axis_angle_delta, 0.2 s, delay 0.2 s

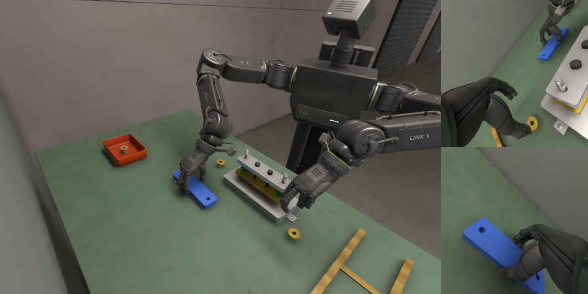R 620 -255 867, -1 0 -100, 95 -32 -1, 43, tips 13 11 105, 21 67 105, 6 67 106, -8 34 49, -18 33 44. L 608 47 960, -1 -1 -100, -80 61 1, 59, tips 13 -3 105, 20 -75 106, 6 -75 106, -8 -34 55, -18 -32 50. Camera 1062 68 1368, -74 -40 -54, -51 86 7

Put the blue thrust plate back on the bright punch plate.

right position: -2.1 3.8 8.7; rotation: 0.14 -0.65 0.75 0.4; gripper: 2.9; thumb: 0.3 3.5 -1.1; index: -0.2 -1.8 -0.4; middle: -0.1 -2.0 -0.6; ring: 0.0 0.1 -0.1; little: 0.0 0.1 -0.1
left position: 0.9 1.6 -6.7; rotation: 0.03 -0.07 -1.00 8.7; thumb: 0.0 0.0 0.0; index: 0.0 0.0 0.0; middle: 0.0 0.0 0.0; ring: 0.0 0.0 0.0; little: 0.0 0.0 0.0
